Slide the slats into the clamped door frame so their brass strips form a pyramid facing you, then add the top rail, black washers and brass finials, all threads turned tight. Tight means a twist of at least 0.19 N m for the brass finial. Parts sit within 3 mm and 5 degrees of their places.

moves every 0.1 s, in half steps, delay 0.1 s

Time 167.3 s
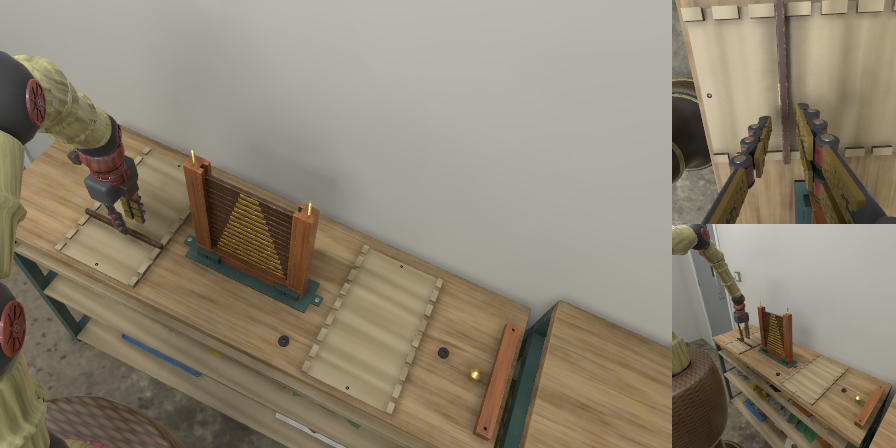C555 R412758417501600501541499591027e420605352

R502536500
R500528498
R500518498500500502473
R500508496
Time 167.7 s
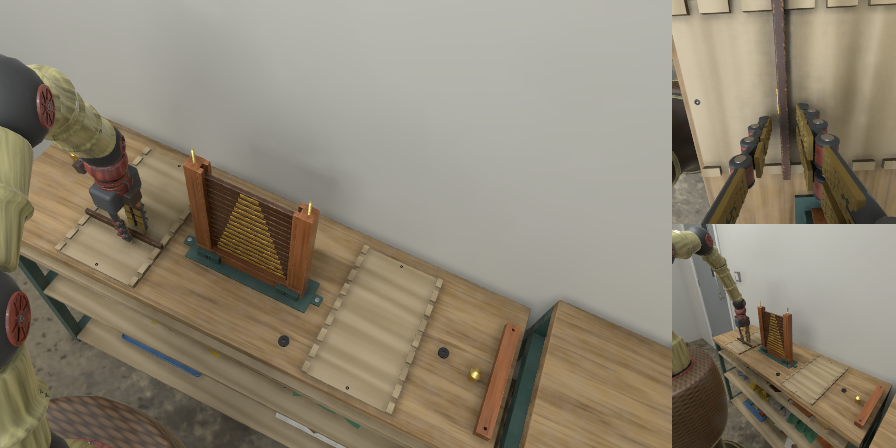C555 R412765417501600500541499591027e419611356

R502502498
R502498498502500500500
hold
hold
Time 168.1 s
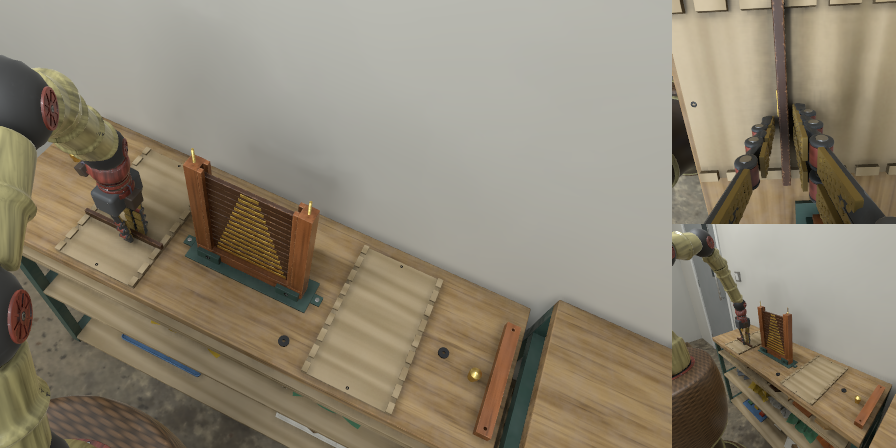C555 R412767417500600501541499591016e420612356

hold
hold
hold
R500472498
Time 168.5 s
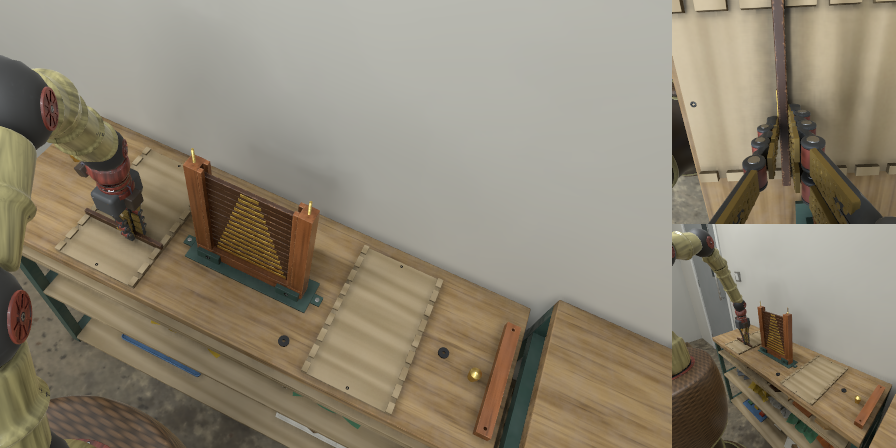C555 R412767417500600501541499591009e420612356

R500444498
R504412498
R510396496
R514384501
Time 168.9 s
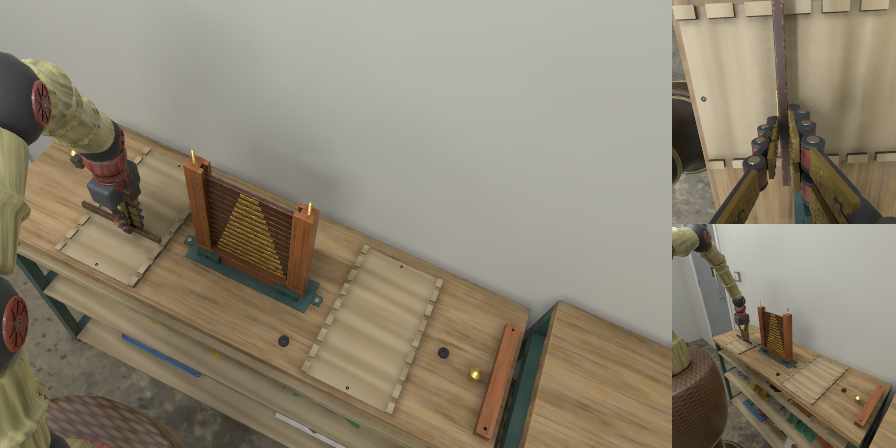C555 R412758417500600501541499591009e420605352

R516380503
R516380505
R514380503
R514382501
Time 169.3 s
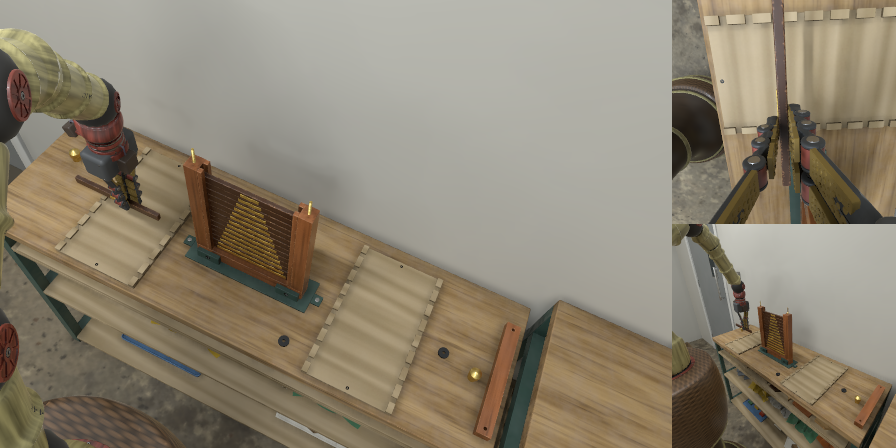C555 R415732418500600502541499591009e423589339

R516380501
R516380501
R518380503
R524382499
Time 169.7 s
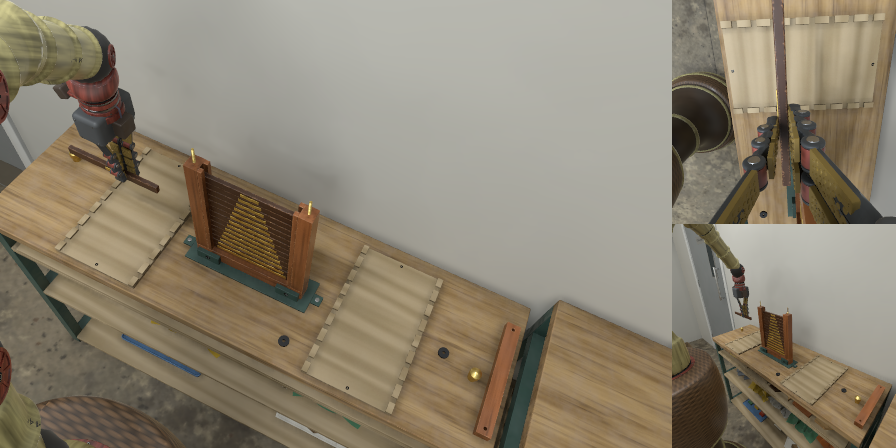C555 R418712419500600502541499591009e425582331

R532384498
R547392490
R561400483
R579416478
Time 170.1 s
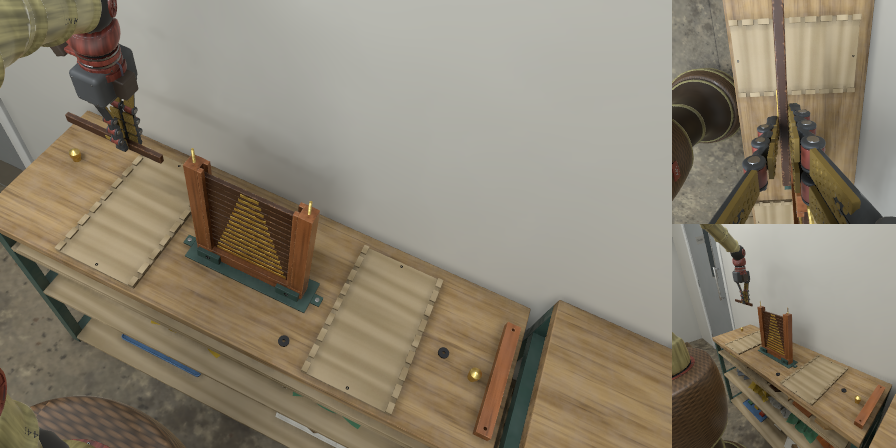C555 R424689419500600501541499591009e428575322

R591432472500500502500
R602454467
R608468463500500502500
R610484461
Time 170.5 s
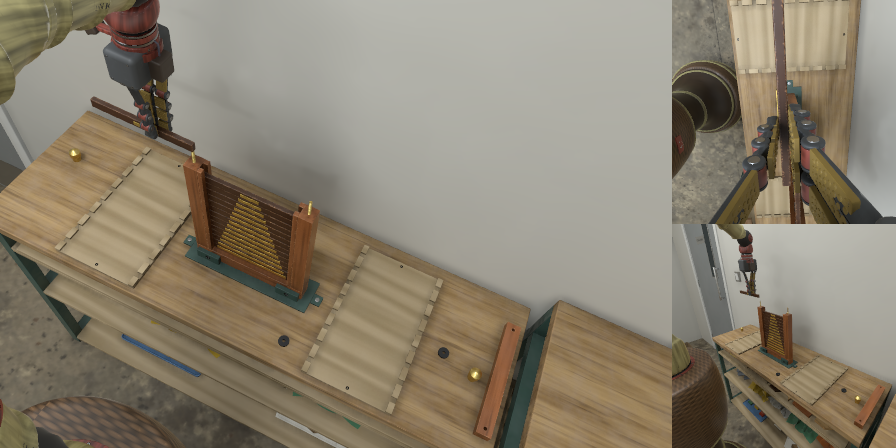C555 R441675414498600502541499591009e433570314

R610492461500500500500
R610498459500500500500
R610498459502500502500
R610502459
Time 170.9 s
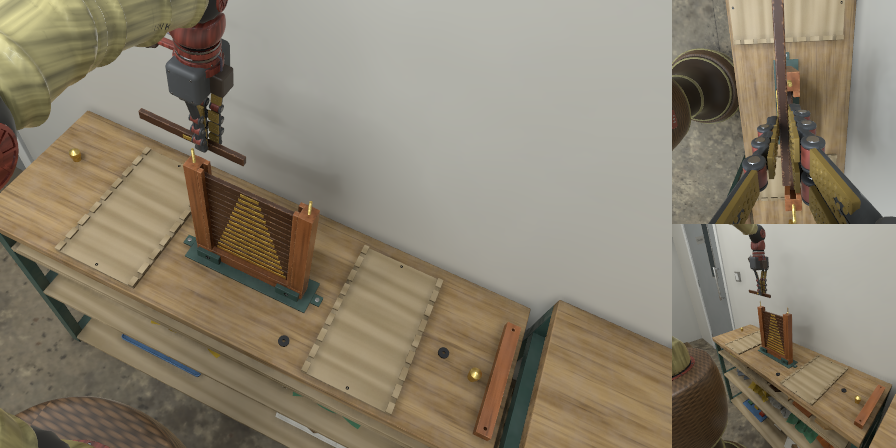C555 R464673406497600502541500591009e439569309

R604510461
R575542472500500500500
R543570484
R514574495
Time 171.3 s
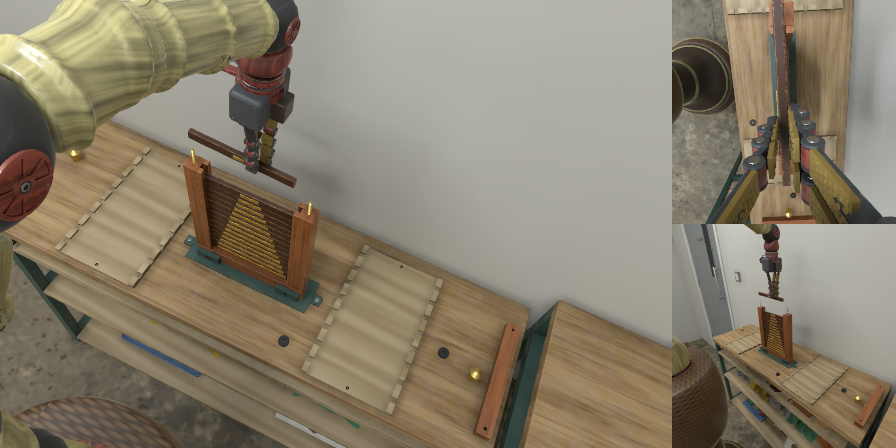C555 R485679399495600503541500591009e447571310

R502554498
R496526498
hold
hold
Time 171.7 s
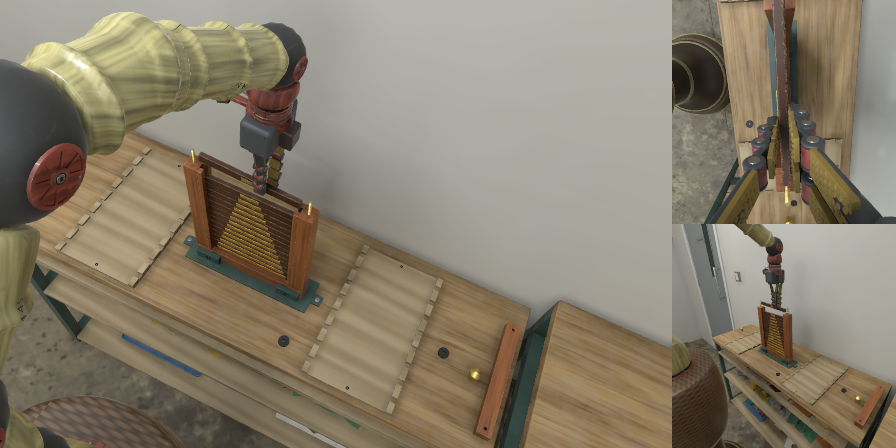C555 R485689399495600502541500591009e448572312

hold
R502506500
R502514500
R504512498
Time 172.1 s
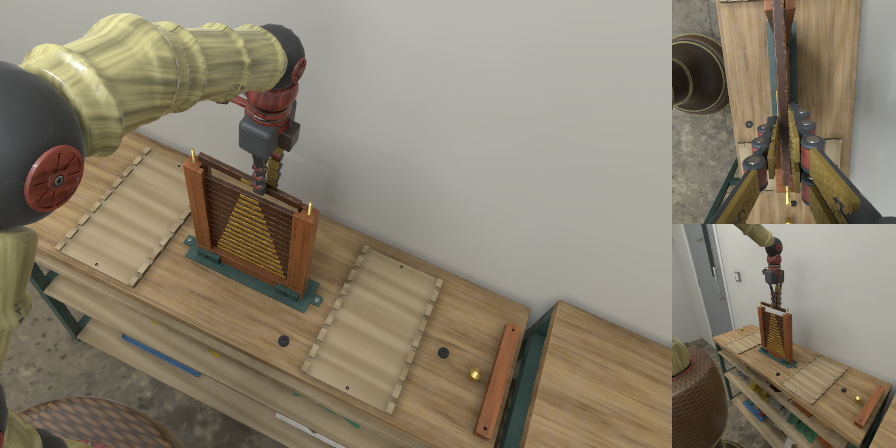C555 R485689399496600503541499591009e448572312

R504504496
R504502494498500496500
R500508496496500492500
R498516498
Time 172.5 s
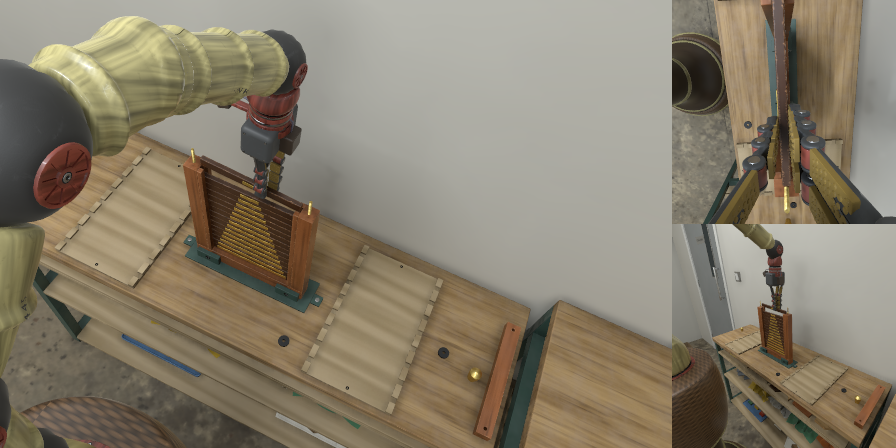C555 R486692399496600502541500591009e448573313

R498522498498500496500
R500518498
R500510498500500500518
R500502498
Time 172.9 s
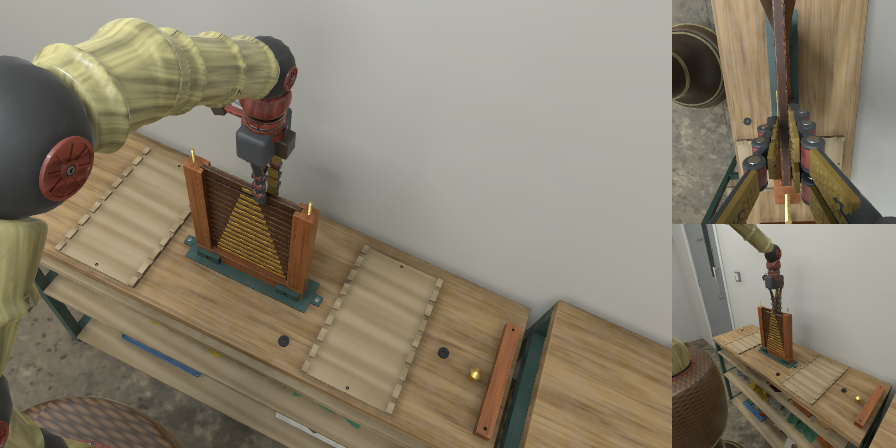C555 R486696399500600500541500591009e448574315

R500500496
hold
hold
hold
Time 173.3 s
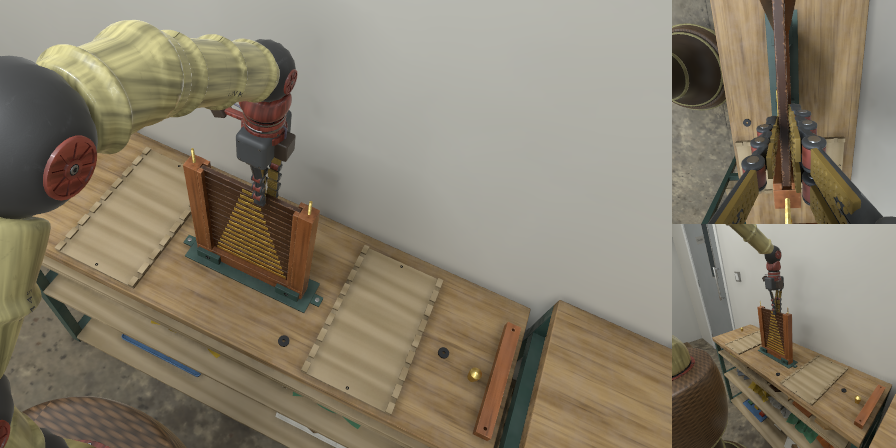C555 R485697399500600500541500591013e448575316

hold
hold
hold
R502472496
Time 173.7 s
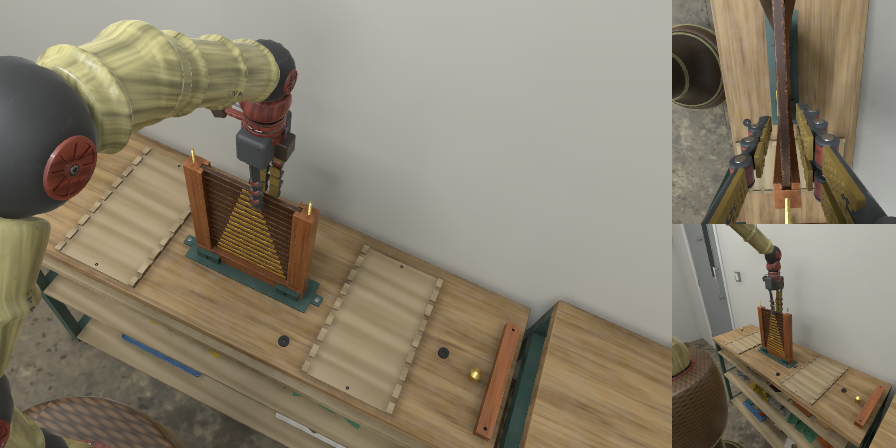C555 R485697399500600500541500591027e448575316

R506446494500502500500
R527422487502510498500
R551420474500518500525
R578424466500524500500
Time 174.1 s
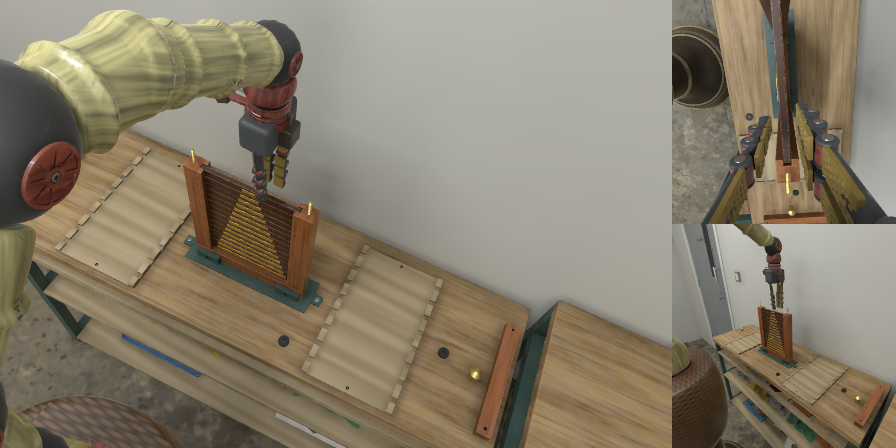C555 R488686397500600501545499589027e447572312

R592440460500528502500
R594470459500530500500
R590498460498530500500
R586530462498530500500
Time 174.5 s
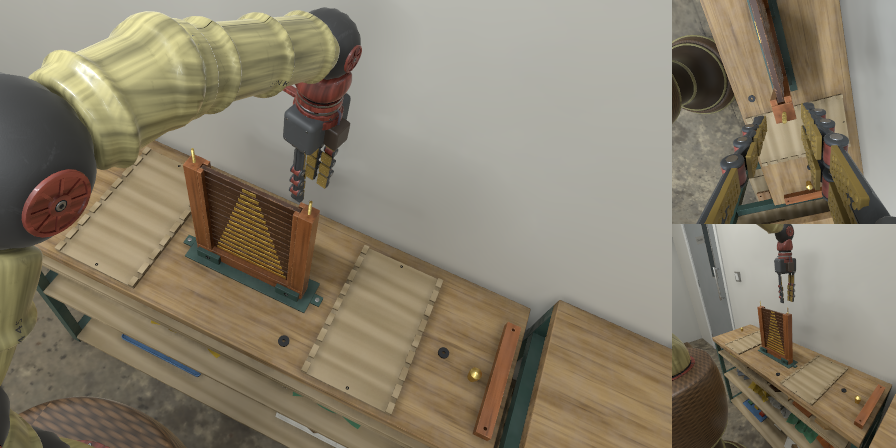C555 R506677390500600501562499579042e451570307

R586550464500532498500
R586564462500534498500
R586568460498534498500
R588568460500532498500
